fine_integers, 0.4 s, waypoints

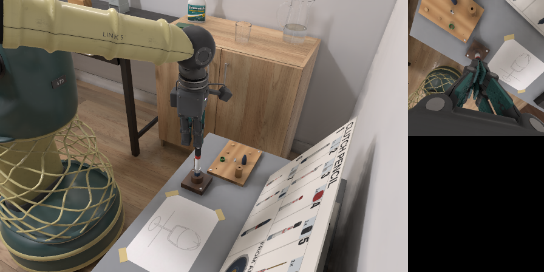R 745 -123 155, 1 0 -100, 21 -98 0, 2. Base. Camera 997 -677 642, -29 73 -62, 91 40 4
74530,-12316,15482,-31204,-3359,-115,233,0,0,0

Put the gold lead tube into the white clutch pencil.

74572,-12322,14668,-31206,-3358,-96,0,2,2,-1
